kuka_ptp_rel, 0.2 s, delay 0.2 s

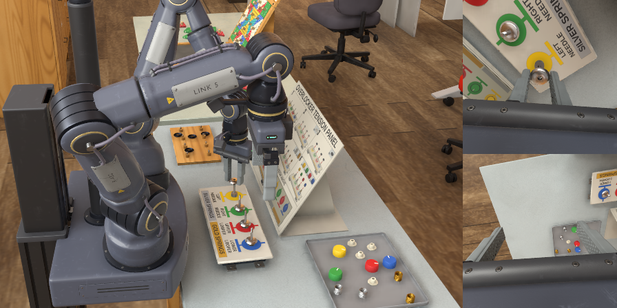R joints -50 -16 -38 90 -31 106 6, 300 -351 1269, 0 0 -100, 0 100 0, 110. L joints -12 23 -1 132 -36 34 93, 320 165 949, 0 0 -100, -77 63 0, 29. Torso joints 578. Base. Camera 118 -1280 1839, 12 87 -49, 99 -12 1

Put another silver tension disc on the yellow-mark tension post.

R: PTP_REL {A1 0.00, A2 0.05, A3 -0.05, A4 -0.03, A5 0.02, A6 -0.02, A7 -0.04}
L: PTP_REL {A1 -0.07, A2 1.52, A3 -0.83, A4 0.08, A5 -1.15, A6 -1.64, A7 0.82}
L: GRIP(21.2)
